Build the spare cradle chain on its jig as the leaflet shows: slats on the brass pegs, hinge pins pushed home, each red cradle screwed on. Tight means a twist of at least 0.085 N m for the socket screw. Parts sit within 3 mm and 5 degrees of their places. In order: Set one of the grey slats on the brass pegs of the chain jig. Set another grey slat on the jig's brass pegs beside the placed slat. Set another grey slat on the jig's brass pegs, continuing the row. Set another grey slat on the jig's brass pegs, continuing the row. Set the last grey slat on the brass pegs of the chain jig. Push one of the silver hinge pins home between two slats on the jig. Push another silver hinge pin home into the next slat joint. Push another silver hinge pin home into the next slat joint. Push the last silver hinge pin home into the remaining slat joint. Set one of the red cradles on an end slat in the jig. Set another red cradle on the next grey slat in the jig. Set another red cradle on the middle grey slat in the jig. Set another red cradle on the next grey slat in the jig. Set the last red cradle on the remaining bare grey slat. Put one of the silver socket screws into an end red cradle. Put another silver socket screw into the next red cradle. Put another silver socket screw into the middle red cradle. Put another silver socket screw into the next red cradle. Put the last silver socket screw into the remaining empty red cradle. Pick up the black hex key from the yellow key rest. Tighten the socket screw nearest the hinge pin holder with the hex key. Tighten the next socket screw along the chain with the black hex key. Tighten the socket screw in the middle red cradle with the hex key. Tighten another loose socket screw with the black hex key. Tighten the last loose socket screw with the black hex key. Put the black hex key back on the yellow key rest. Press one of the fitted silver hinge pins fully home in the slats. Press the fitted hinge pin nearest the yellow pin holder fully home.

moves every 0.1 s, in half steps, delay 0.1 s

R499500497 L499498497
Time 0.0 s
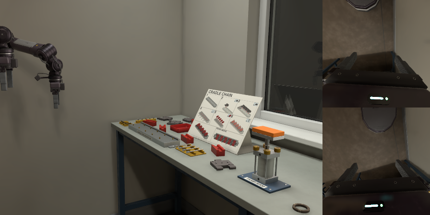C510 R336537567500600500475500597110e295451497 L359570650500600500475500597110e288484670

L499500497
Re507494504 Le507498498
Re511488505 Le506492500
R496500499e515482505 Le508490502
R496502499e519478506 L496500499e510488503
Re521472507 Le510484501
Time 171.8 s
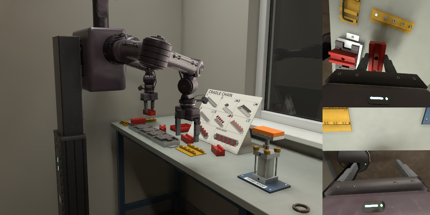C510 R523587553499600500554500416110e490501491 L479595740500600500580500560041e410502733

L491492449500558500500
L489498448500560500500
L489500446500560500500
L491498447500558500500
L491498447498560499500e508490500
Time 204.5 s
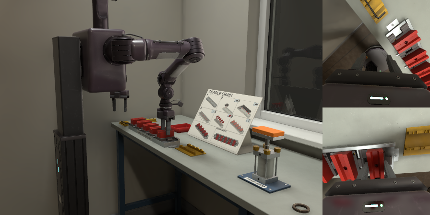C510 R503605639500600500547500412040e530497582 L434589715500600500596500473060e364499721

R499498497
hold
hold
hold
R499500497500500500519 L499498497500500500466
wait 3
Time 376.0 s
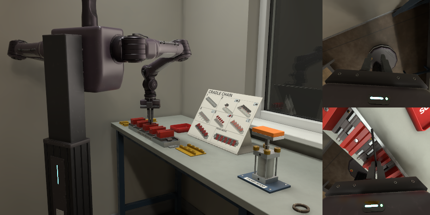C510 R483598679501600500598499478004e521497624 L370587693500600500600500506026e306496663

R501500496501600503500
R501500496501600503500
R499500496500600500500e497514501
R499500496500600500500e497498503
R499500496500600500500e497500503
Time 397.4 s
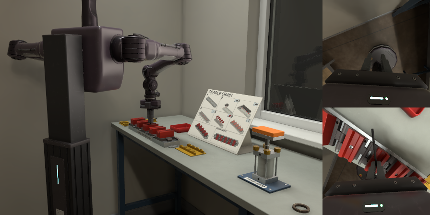C510 R483599679501600501588500452004e522501622 L370586693500600500600500506026e306496663

R501500496500604500500e497508501
R499498496500604500500e497506501
R499498496500604500500e497498503
R499498496499604502500e500496500
R499498496502604501500e500498500
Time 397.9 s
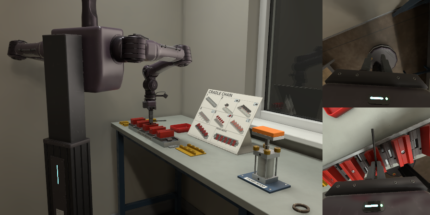C510 R483599678501600499517499401004e522503622 L370587693500600500600500506026e306496663

R497498495502606501500e500502500
R497498495500606500500e497500503
R497498495499604502500
R497498495499604502500e497502503
R497500497500604500500e497498501
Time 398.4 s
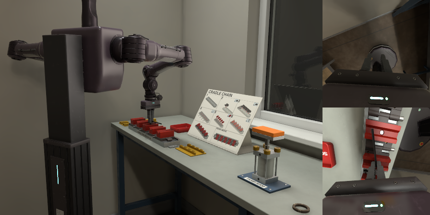C510 R483599677500600499420500440004e522504622 L369587693500600500600500506026e306496663

R497500497500604500500e497496503
R499498497502604501500
R499498497502600501500e501514498
R499498497500578500500
R501498498500552500500
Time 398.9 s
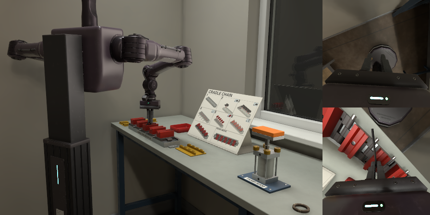C510 R482599677500600499405500531004e522505621 L369587693500600500600500506026e306496663

R501492498502526501500
R501486498502500501500
R501486498500456500500
R501494496500416500500e495460511
R503498497500400500500e490452518
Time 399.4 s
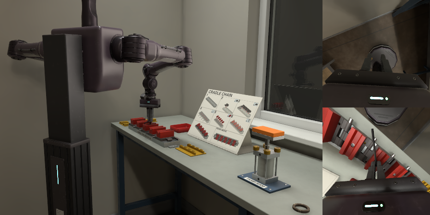C510 R482597677500600499403500525004e523505621 L369587692500600500600500506026e306496663

R503498497500396500500
R503498497500396500500e491472510
R505500497500396500500
R503500499500396500500
R503500499500396500500
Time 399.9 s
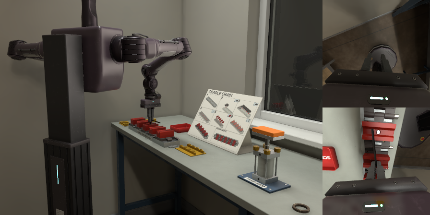C510 R483597677500600499426500433004e521494624 L369587693500600500600500506026e306496663

R501498498500396500500
R500498500500396500500
R500498500500396500500
R502498501500396500500e482468511
R501498498500396500500
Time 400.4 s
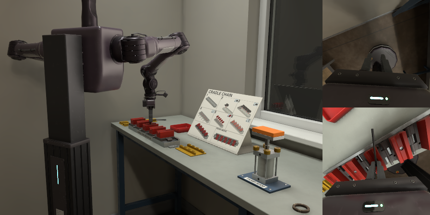C510 R483597678501600499516499401004e518488626 L369587693500600500600500506026e306496663

R498498499500396500500
R500500500500396500500e489492507
R501498498500396500500e500500500
R499500497502396501500
R499500497502396501500e500500500
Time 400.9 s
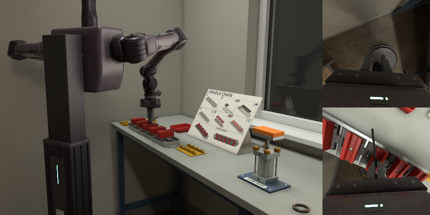C510 R483597679501600500592499460004e515483627 L369587693500600500600500506026e306496663

R499498497500396500500e502508501
R499498497500396500500e497504503
R497498497500396500500e497504503
R497498495500396500500e502508501
R499500496500396500500e497502503
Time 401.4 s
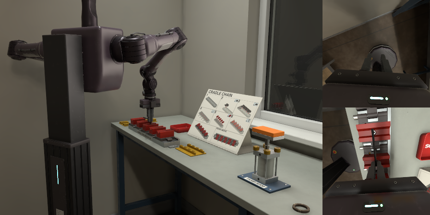C510 R482597679500600501588499547004e515483627 L369587693500600500600500506026e306496663

R499500496500396500500e494502505
R499498496500394500500e497504503
R500498494500400500500e500500500
R502500494500422500500e499506502
R501500496500448500500
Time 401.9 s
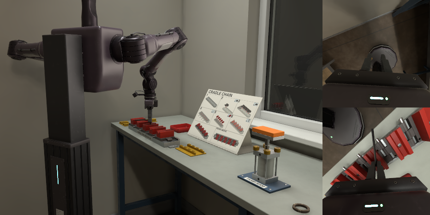C510 R482597678500600501503499600004e515482627 L369587693500600500600500506026e306496663

R501498498500474500500
hold
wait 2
R501500498
R501502496
R501504496
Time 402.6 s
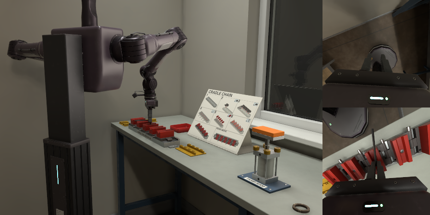C510 R482597678500600500486500599004e515482627 L369587693500600500600500506026e306496663

R501504498
R501504498
R501506496
hold
hold
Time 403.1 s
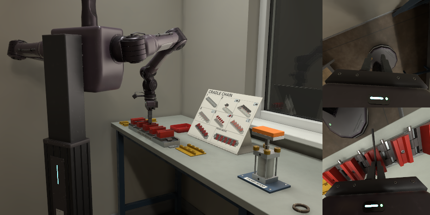C510 R482599678500600500486500599004e515483628 L369587693500600500600500506026e306496663

R501500498500544500500
R500498500500590500500
R502498501500606500500
R503498499502606501500
R503498499502604501500
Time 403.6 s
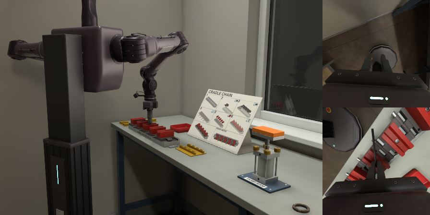C510 R482599678500600500539500592004e517488626 L370587693500600500600500506026e306496663

R501498498500604500500
R503498499500606500500
R503498499500606500500
R503498497500606500500
R501498496500606500500e504526495
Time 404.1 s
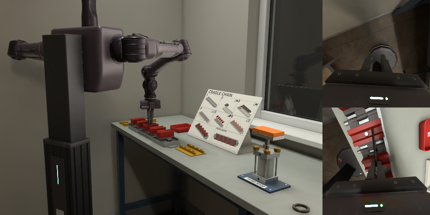C510 R482599679500600501596500527004e521497624 L369587693500600500600500506026e306496663

R501498496500606500500
R501498496500604500500
R501498496500604500500e498516499
R502500494500606500500e497500503
R500498494500606500500e497500503
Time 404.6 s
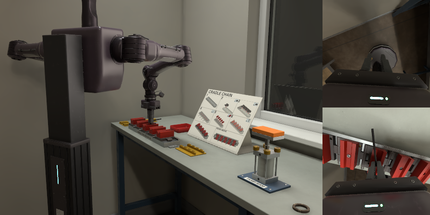C510 R483599679501600500574499433004e522504622 L369586693500600500600500506026e306496663

R500498494500606500500e497502503
R499498496500606500500e497502503
R499498496500606500500e497498503
R497498495502604501500e500502500
R497498495502604501500e500502500
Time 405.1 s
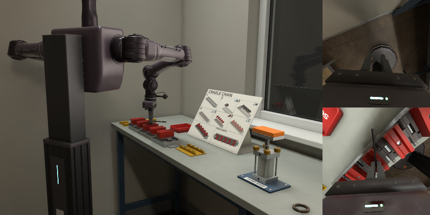C510 R483599678501600499472499404004e522503622 L369587693500600500600500506026e306496663

R497498495500606500500e497502503
R497498497499606502500e497500503
R497498497499606502500e501504498
R499498497502602501500e500502500
R499498497502580501500e499498502
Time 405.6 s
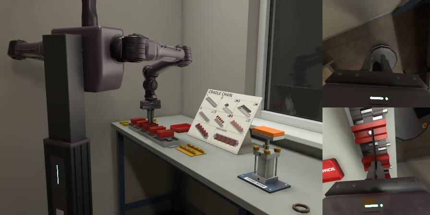C510 R483599677500600499404500472004e522504622 L369587693500600500600500506026e306496663

R499498497502554501500
R499498497500528500500
hold
hold
R501498498502492501500
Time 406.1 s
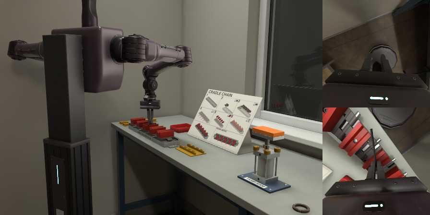C510 R482599677500600499401500515004e522504622 L369587693500600500600500506026e306496663

R501496498502486501500
R501484498500488500500
R501470498500496500500e499472504
R501462498500508500500e499460504
R501464496500516500500e499462504
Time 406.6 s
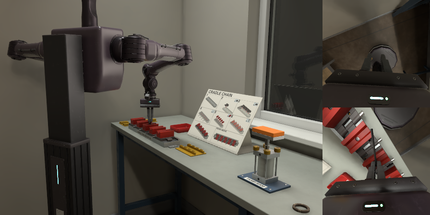C510 R482596678500600499400500508004e523501622 L369587693500600500600500506026e306496663

R501480496500512500500e499478504
R501492496
hold
hold
B500500501
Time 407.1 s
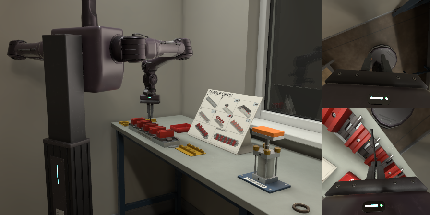C510 R482591677500600499401500515004e523495622 L369587693500600500600500506026e306496663

B502503511
B506507528
B509512544
B511515555
B511515557
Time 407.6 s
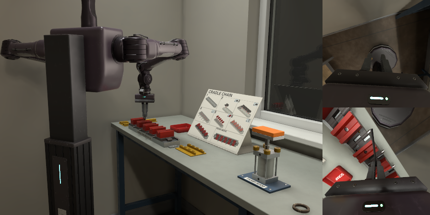C510 R472591688499600499400499506004e518495633 L358586692499600500599501516026e299496658

B510513551
B508510538
B504506521
hold
hold
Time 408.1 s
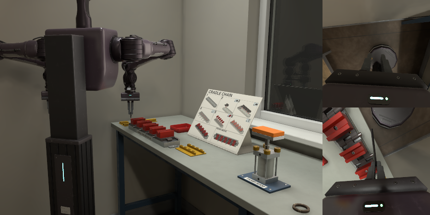C510 R452591702500600499400500491004e505495658 L339587690500600500595500530026e285496646

hold
hold
hold
hold
hold
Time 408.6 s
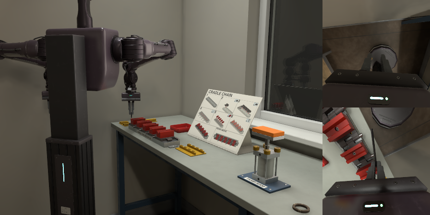C510 R453591702500600499400500491004e505495657 L340587690500600500596500530026e285496646

hold
hold
R501498496500498500500
R503498497500486500500e495488503
R505498497500470500500e492472504
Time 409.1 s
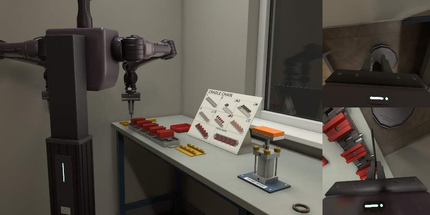C510 R453591701500600499401500489004e505495657 L340587689500600500596500530026e285496646

R509498497500446500500
R513498493499424502500e498474499
R516498490501410503500e504478495
R518496491502404501500e504482495
R517496493500402500500e501484498
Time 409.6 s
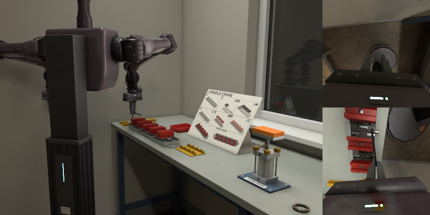C510 R456591700500600499428499431004e505488657 L340587689500600500596500530026e285496646

R516496495500402500500e496476499
R517498493499402502500e494472498
R517498493499400502500e494474498
R517496493502400501500e495470496
R517498493502402501500e497480497
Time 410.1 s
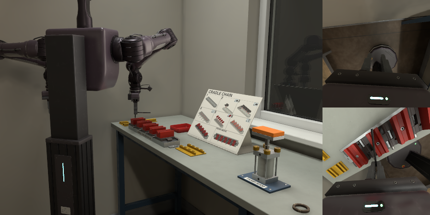C510 R460590700500600499504499400004e505481656 L340587690500600500596500530026e285496646

R517498493500402500500e506496495
R517496493500402500500e508498494
R517498493500402500500e508498494
R517498493500400500500e508498494
R517498493500400500500e510506495
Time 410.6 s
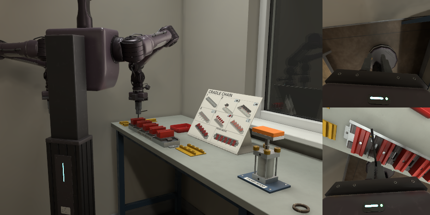C510 R464590698500600499583499444004e507478654 L340587690500600500596500530026e285496646

R517496493499402502500e509496492
R518498491499402502500e509498492
R515498492500402500500e511500493
R515496492502402501500e511504493
R517496493502402501500e513506492
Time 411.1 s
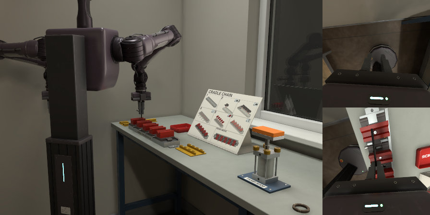C510 R469590697501600499590500543004e510478651 L340586690500600500596500530026e285496646

R517498493500402500500e511504493
R517502493500406500500e510512495
R514506494500414500500e508510496
R513508493500424500500e510512495
R510512495500444500500e507516498
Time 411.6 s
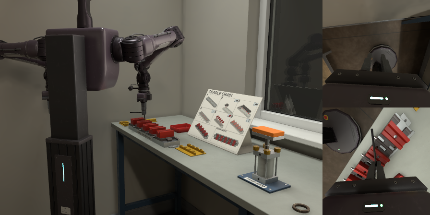C510 R473590695501600500525500597004e514479649 L340587690500600500596500530026e285496646

R506516495500466500500
hold
R501502498500496500500
hold
hold
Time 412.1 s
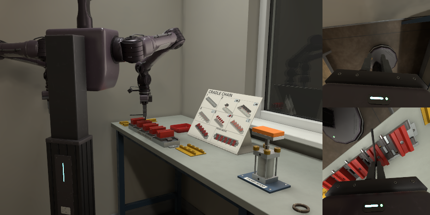C510 R474593695501600500503500600004e514481649 L340587690500600500596500530026e285496646

R492504506
R486510512501502503500
R489514509
R497512501
R503506499
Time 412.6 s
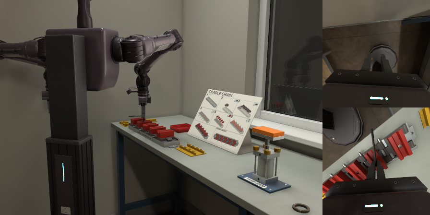C510 R471596697500600500503500600004e513483651 L339587690500600500596500530026e285496646

hold
hold
hold
R499502497
R497504497
R499504496
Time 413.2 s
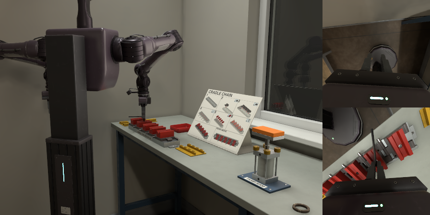C510 R472596697500600500503500600004e512484651 L340587690500600500596500530026e285496646

R501504496
R501506496
R501506498
hold
hold
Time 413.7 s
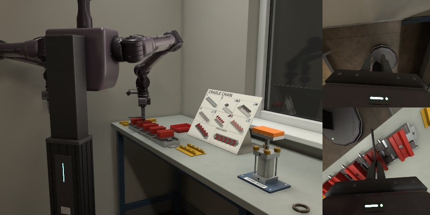C510 R471597697500600501504499600004e512484651 L340586689500600500596500530026e285496646

R503500499
R503496499
R503494499
hold
R501498496
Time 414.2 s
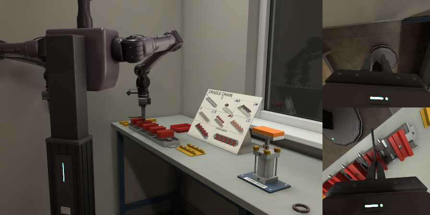C510 R471597697500600500503500600004e512484651 L340587690500600500596500530026e285496646

R501502496
R501506496
R501504498
hold
hold
R501498498
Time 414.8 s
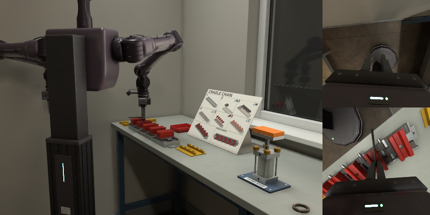C510 R471597697500600500503500600004e512484651 L340587689500600500596500530026e285496646

R501494498
R499494497
R497496497
R497500497
R499504497
R501504498
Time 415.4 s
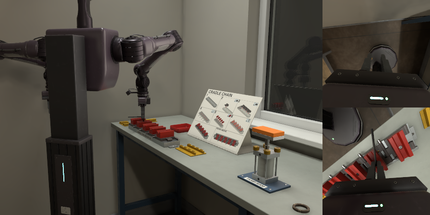C510 R471597697500600500503500600004e512484651 L340587689500600500596500530026e285496646

R503504499
hold
hold
R503498499
R503494499
R502494494
